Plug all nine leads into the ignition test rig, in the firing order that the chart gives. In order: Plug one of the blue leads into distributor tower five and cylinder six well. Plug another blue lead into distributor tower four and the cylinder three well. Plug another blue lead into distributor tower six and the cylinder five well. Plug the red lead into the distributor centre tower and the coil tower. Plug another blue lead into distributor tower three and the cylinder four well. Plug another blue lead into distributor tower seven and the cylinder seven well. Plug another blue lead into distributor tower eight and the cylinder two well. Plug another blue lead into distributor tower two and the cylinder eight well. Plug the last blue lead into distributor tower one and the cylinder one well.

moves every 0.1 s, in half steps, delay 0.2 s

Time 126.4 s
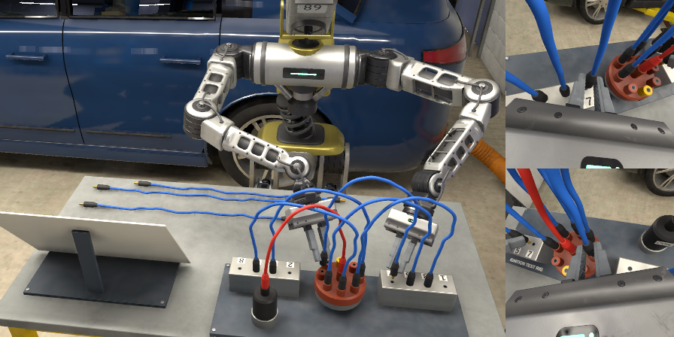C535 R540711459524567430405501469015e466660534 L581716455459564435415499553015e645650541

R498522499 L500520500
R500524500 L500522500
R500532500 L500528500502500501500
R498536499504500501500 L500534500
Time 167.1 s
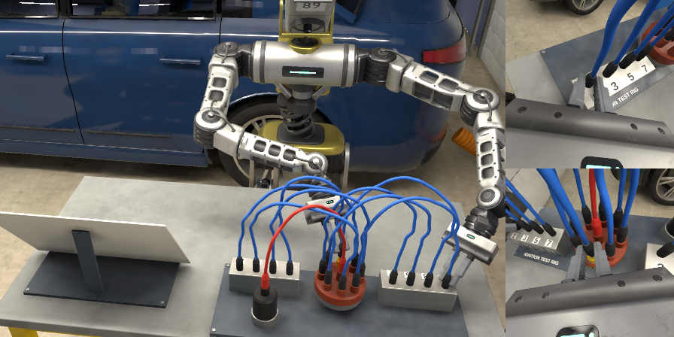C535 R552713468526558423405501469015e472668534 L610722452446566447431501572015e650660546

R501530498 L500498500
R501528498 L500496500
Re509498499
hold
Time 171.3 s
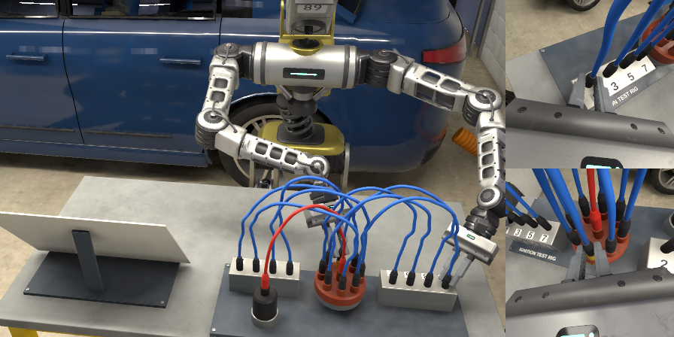C535 R552717468524565428405501469015e473667534 L610722451447568449431501572015e650659546

L502500501500500500500
R499500504 L504498501
R493488517 L511486512
R486472533 L524472524
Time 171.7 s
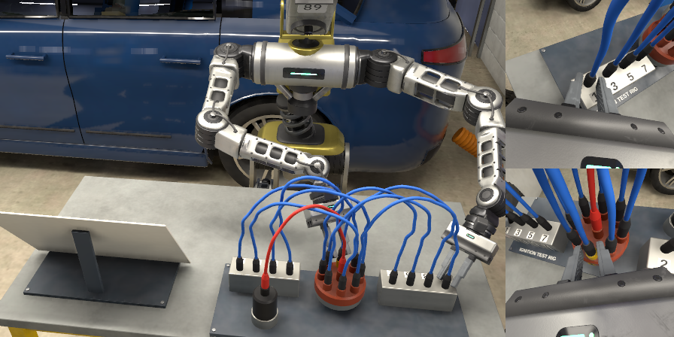C535 R552717468524565428405501469023e473667534 L610722452447568449431501572023e650658546

R480460552 L541460538
R475458566e456478505 L552454548
R468458576e451474508 L563454555
R461462584500500500540e448474511 L570458559500500500540
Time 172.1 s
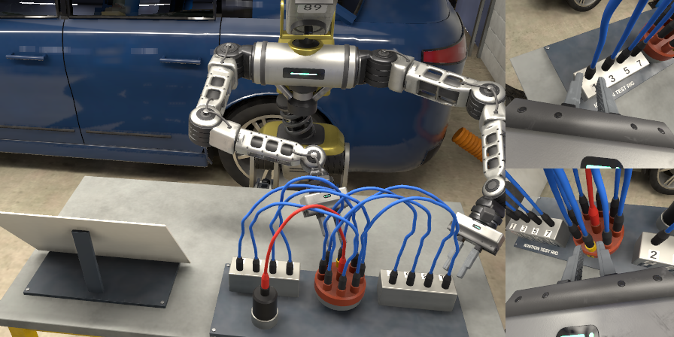C535 R550711475524565428405501469023e468665534 L615716456447568449431501572023e655656552

R455470591500500500540 L575466563500500500540
R453478590500502500529 L577474562500502500538
R457486579 L571482555
R463494566 L561492546
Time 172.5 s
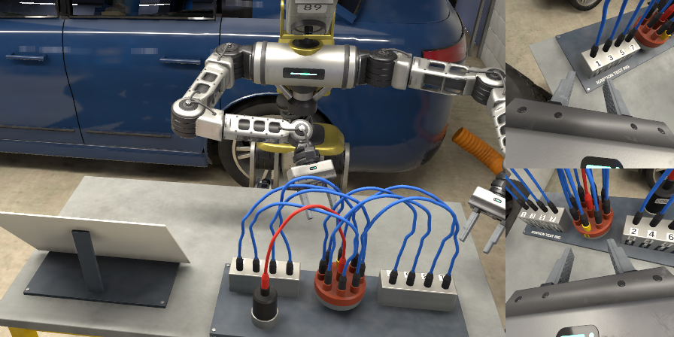C535 R542703493525565428405501469063e456660536 L630707469448568448430501572062e663653568

R473498548 L544496534
R482500532e487494507 L529500522
R491502516 L515502511
R496502505 L505502504
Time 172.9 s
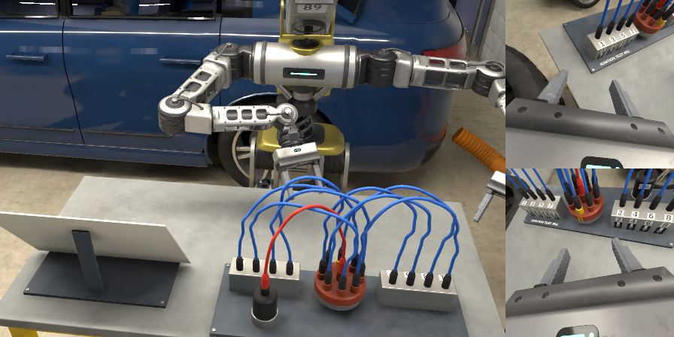C535 R534701507524564427405501469070e449661540 L643705479447567449431501572070e666653578

hold
hold
hold
hold
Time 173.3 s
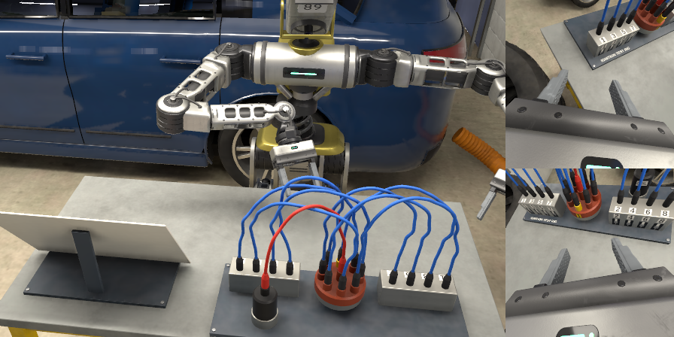C535 R532701509524565427405501470070e448660540 L645705481447568449431501572070e666652579

hold
hold
hold
hold
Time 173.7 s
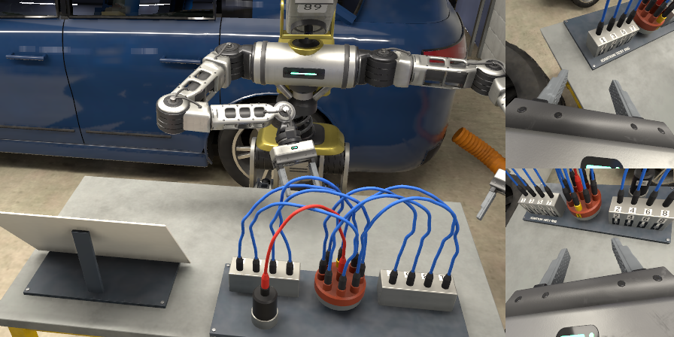C535 R532701509524565428405501470070e448660540 L645705481447568449431501572070e666652579

hold
hold
hold
hold
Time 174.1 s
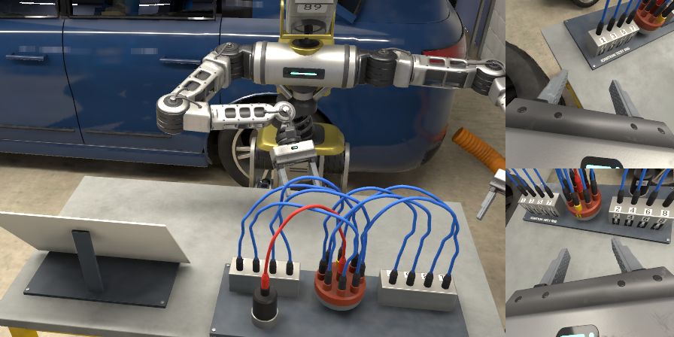C535 R532701509524565428405501470070e448660540 L645705481447568449431501572070e666652579

done
